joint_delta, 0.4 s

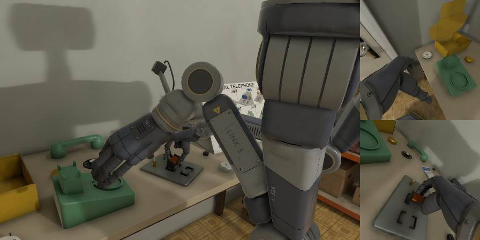R joints -15 29 -16 67 9 -47 3, 585 58 49, 14 14 -98, 88 44 18, 23, tips 15 28 124, 23 66 125, 6 65 125, -10 42 56, -22 42 51. L joints -65 10 76 139 -37 -102 65, 355 336 224, 46 -5 -88, 0 -100 6, 96, tips 15 12 123, 21 -106 124, 4 -106 125, -13 -107 122, -28 -104 102. Torso joints 641. Base. Camera -78 503 489, 77 -54 -34, -55 -83 5

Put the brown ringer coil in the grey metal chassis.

R502501504495526504494485t502520494i500490497m499490496r500500500l501499501
